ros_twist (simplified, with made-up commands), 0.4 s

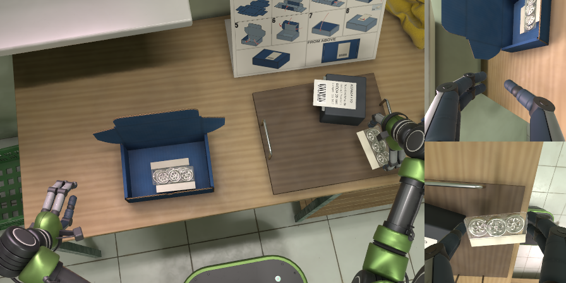R 448 -395 94, 0 0 -100, -99 -16 0, 101, tips 0 -58 146, 12 60 146, -12 60 146. L 435 393 202, 76 -34 -55, -55 8 -83, 30, tips 0 24 146, 12 -23 147, -12 -23 147. Base. Camera 184 95 1354, 27 -4 -96, -17 -98 0

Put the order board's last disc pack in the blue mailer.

right_twist: {linear: {x: 0.003, y: 0.187, z: 0.079}, angular: {x: -0.04, y: -0.03, z: 0.47}}
right_gripper: {position: 0.086}
right_thumb: {thumb_x: 0.000, thumb_y: 0.000, thumb_z: 0.000}
right_index: {index_x: 0.000, index_y: 0.000, index_z: 0.000}
right_middle: {middle_x: 0.000, middle_y: 0.000, middle_z: 0.000}
left_twist: {linear: {x: 0.000, y: 0.000, z: 0.000}, angular: {x: 0.00, y: 0.00, z: 0.00}}
left_gripper: {position: 0.031}
left_thumb: {thumb_x: 0.000, thumb_y: 0.000, thumb_z: 0.000}
left_index: {index_x: 0.000, index_y: 0.000, index_z: 0.000}
left_middle: {middle_x: 0.000, middle_y: 0.000, middle_z: 0.000}
cmd_vel: {linear: {x: 0.000, y: 0.000}, angular: {z: 0.000}}
